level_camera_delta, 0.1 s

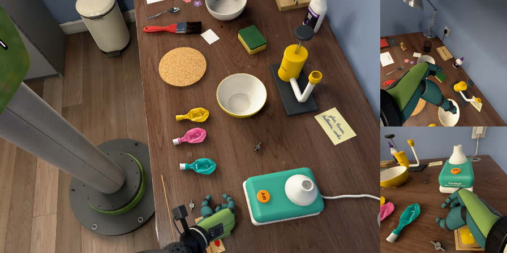R 2 783 142, -6 72 69, 100 0 8, 17, tips 15 24 124, 15 69 125, 6 43 74, -10 40 66, -21 39 60. L 12 417 590, 69 63 -36, -21 -30 -93, 96, tips 15 12 123, 21 -106 124, 4 -106 125, -13 -107 122, -28 -104 102. Camera 796, -9 90 42, 100 9 0

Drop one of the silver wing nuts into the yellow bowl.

R498493499500500500503t500498500i500502500m500500500r500500500l500500500 L500500500
